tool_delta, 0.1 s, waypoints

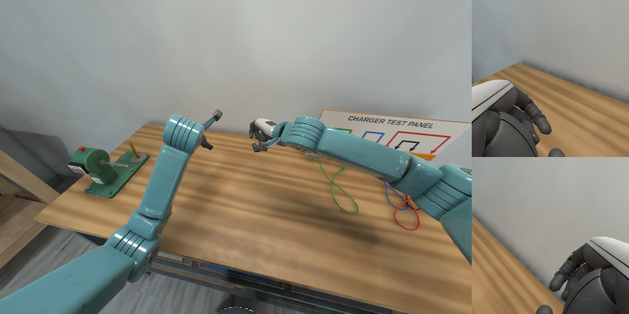R 58 343 443, -34 90 28, -19 -36 91, 11, tips 18 28 106, 17 65 108, 6 44 74. L -109 346 437, 37 83 43, 76 -1 -65, 11, tips 17 -28 107, 18 -65 108, 6 -44 74. Base. Head 0 43. Camera 472, 0 68 73, 100 0 0

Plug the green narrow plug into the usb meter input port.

R497499499500500500501t500500501i500500500m500499500 L502503500500500501501t500500500i500500500m499500500 B494451486 E502500
